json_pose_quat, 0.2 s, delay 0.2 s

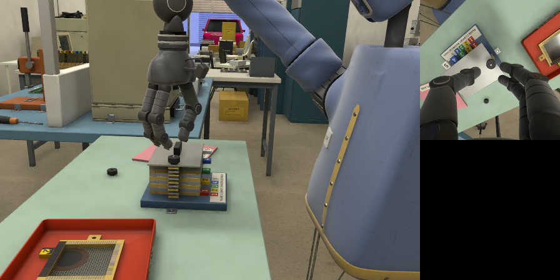R 527 74 160, 0 0 -100, 65 76 0, 38, tips 0 -31 177, 15 29 178, -15 29 178. Base. Camera 455 829 379, -1 -96 -29, -100 0 3
{"arm": {"position": [0.527, 0.074, 0.160], "rotation": [0.000, -0.348, -0.937, -0.001], "gripper": 0.038, "thumb": [0.000, -0.031, 0.177], "index": [0.015, 0.029, 0.178], "middle": [-0.015, 0.029, 0.178]}, "base": [0.000, 0.000, 0.000]}

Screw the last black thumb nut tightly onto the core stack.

{"arm": {"position": [0.574, 0.032, 0.171], "rotation": [-0.002, -0.048, -0.999, -0.004], "gripper": 0.040, "thumb": [0.000, -0.032, 0.176], "index": [0.015, 0.031, 0.178], "middle": [-0.015, 0.031, 0.178]}}
